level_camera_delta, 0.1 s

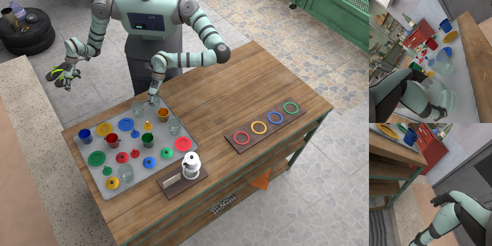R -596 1167 1070, 0 100 0, -44 0 -90, 81, tips 13 -10 103, 18 89 104, 3 90 105. L -150 1129 928, 0 100 0, 31 0 95, 55, tips 13 -5 104, 17 -73 105, 3 -73 105. Base. Camera 1961, 0 82 57, 100 0 0

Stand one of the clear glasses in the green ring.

R500500500 L503469499500499500485t501479498i499515499m500509499 B500500500
